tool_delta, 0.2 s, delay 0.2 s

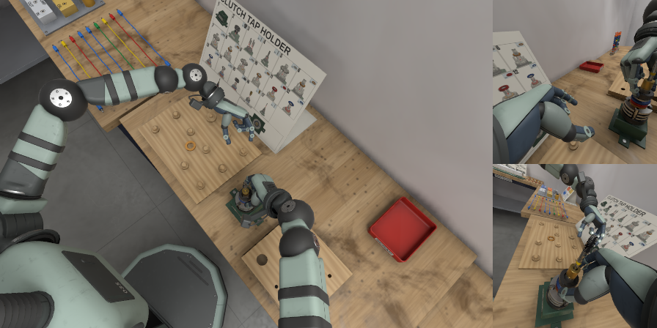R -19 709 205, -46 89 -3, -8 0 100, 23, tips 12 15 105, 13 64 106, 6 38 53, -8 37 47. L -38 710 365, 9 71 -70, -99 0 -14, 32, tips 13 -9 105, 13 -70 105, 5 -37 62, -9 -34 56. Base. Camera 847, -3 93 38, 100 3 0

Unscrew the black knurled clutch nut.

R501499500454500585502t501498500i500502500m500499505r500499504 L500500500500500500501t500500500i499500500m500500500r500500500 B500500500
